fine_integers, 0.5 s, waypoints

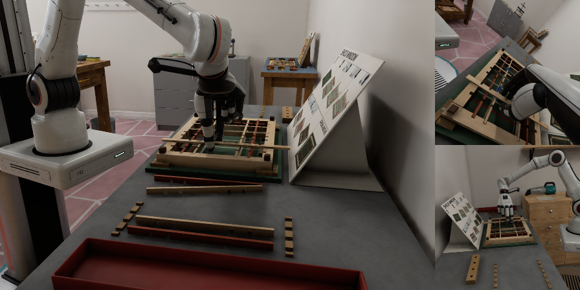R 553 60 40, -1 5 -100, -28 96 5, 21, tips 21 45 177, 34 87 178, 9 87 178, -14 59 82, -31 58 75. Camera 929 -645 314, -43 84 -34, 89 46 0
55252,5981,3987,4488,-31065,-864,2069,2123,4537,17668,3365,8736,17774,896,8735,17760,-1391,5913,8198,-3122,5794,7453

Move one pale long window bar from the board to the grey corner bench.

55242,6012,5493,4210,-31056,-739,2157,2145,4560,17672,3365,8838,17774,894,8809,17760,-1384,5760,9220,-3057,5630,8302
